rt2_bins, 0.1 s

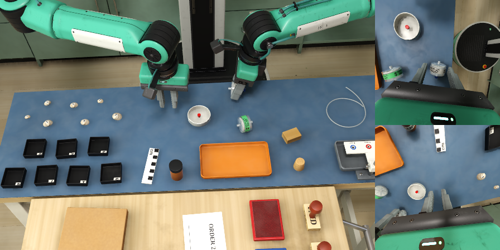R 583 -105 71, 0 0 -100, -13 -99 0, 20. L 510 74 34, -4 -23 -97, -99 16 0, 53. Camera 1280 -29 948, -58 -3 -81, 2 100 -5

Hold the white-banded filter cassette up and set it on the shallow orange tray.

0 128 128 128 128 128 128 208 128 128 126 128 129 127 131
